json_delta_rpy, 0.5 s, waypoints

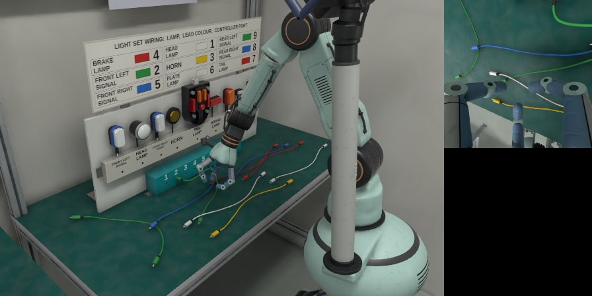R 394 97 101, 19 36 -91, -40 -82 -41, 40, tips 0 -29 133, 23 13 133, -24 14 133. Base. Camera -292 937 774, 54 -71 -44, -79 -62 2

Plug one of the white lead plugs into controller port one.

{"arm": {"position": {"x": -15.3, "y": 67.2, "z": -47.9}, "rotation": {"roll": 5.7, "pitch": -3.2, "yaw": 25.6}, "grip": 0.20, "thumb": {"thumb_x": 0.0, "thumb_y": 5.3, "thumb_z": -1.2}, "index": {"index_x": -6.4, "index_y": -3.6, "index_z": -1.0}, "middle": {"middle_x": 6.7, "middle_y": -3.2, "middle_z": -1.4}}}
